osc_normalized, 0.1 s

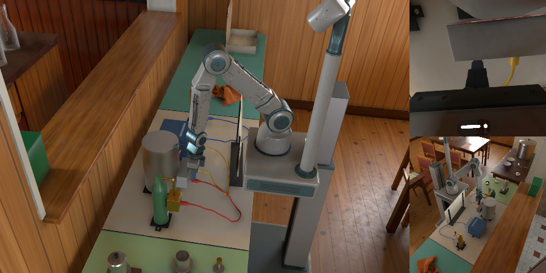R 394 111 848, 5 1 -100, 0 -100 -1, 0. Base. Camera 176 1399 2045, 11 -80 -60, -99 -15 3

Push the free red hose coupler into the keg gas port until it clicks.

[-0.022, 0.000, 0.019, 0.000, 0.000, 0.000, 0.35, 0.000, 0.000, 0.000]
